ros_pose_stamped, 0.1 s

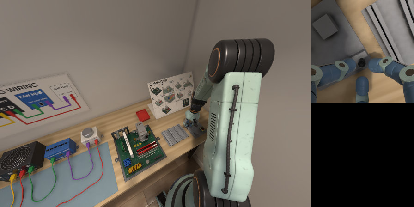R 315 -255 49, 0 0 -100, 87 50 0, 19, tips 0 -18 146, 15 8 146, -15 9 147. Base. Camera 43 172 697, 63 -33 -70, -47 -88 0
pose: {position: {x: 0.3152, y: -0.2547, z: 0.0486}, orientation: {x: 0.500, y: 0.866, z: -0.002, w: 0.000}}
gripper: {position: 0.0193}
thumb: {thumb_x: 0.0000, thumb_y: -0.0180, thumb_z: 0.1463}
index: {index_x: 0.0153, index_y: 0.0084, index_z: 0.1463}
middle: {middle_x: -0.0152, middle_y: 0.0087, middle_z: 0.1465}
base: {forward: 0.0000, left: 0.0000, turn_left: 0.000}

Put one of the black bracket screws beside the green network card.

pose: {position: {x: 0.3145, y: -0.2544, z: 0.0340}, orientation: {x: 0.500, y: 0.866, z: -0.002, w: 0.000}}
gripper: {position: 0.0195}
thumb: {thumb_x: 0.0000, thumb_y: -0.0180, thumb_z: 0.1462}
index: {index_x: 0.0155, index_y: 0.0086, index_z: 0.1464}
middle: {middle_x: -0.0154, middle_y: 0.0089, middle_z: 0.1466}
base: {forward: 0.0001, left: 0.0001, turn_left: 0.000}
